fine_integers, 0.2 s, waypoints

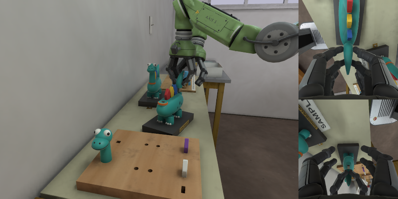R 507 -26 112, 4 38 -92, -99 11 0, 64, tips 18 -40 146, 18 40 147, -18 40 147, -18 -40 146. L 518 61 131, 1 -3 -100, 100 -10 1, 20, tips 18 17 147, 18 -18 146, -18 -9 144, -18 8 144. Base. Camera 318 756 299, 41 -85 -33, -90 -44 1
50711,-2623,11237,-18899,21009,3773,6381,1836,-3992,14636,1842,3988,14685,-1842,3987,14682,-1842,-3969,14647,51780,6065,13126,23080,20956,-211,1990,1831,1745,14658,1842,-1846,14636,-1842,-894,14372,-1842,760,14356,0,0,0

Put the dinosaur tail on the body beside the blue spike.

50669,-2573,11259,-18970,21098,3651,6334,1836,-4009,14637,1842,3885,14594,-1842,3884,14591,-1842,-4001,14650,51747,6202,12553,23081,20968,-216,572,1831,884,14374,1842,-664,14249,-1842,-683,14289,-1842,488,14270,-4,-11,1
